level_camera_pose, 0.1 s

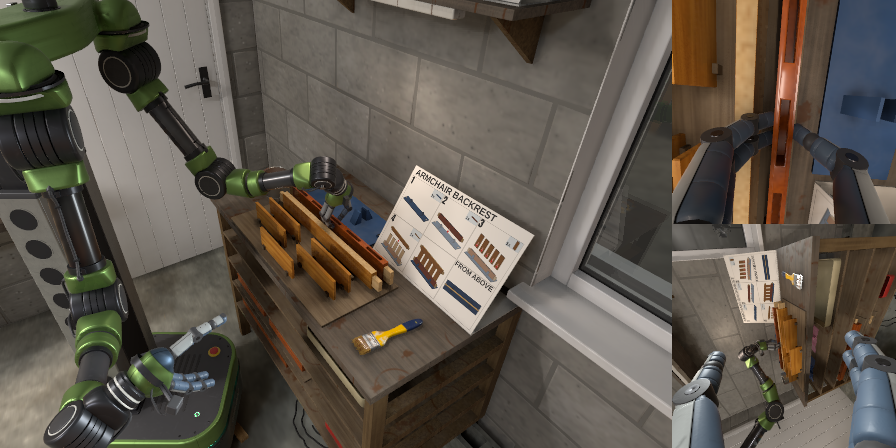R -236 683 534, 65 35 67, -29 93 -21, 126, tips 0 -75 146, 12 74 147, -12 74 147. L -3 825 1162, -12 98 17, 83 0 56, 14, tips 0 15 144, 12 -16 146, -12 -16 146. Base. Camera 901, 0 59 81, 100 0 0
R441671383565535567471593479126t500500500i500500500m500500500 L499706541488598517583500556014t500500500i500500500m500500500 B500500500

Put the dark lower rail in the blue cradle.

L499701541488598517583500556000t500477488i500520491m500520491
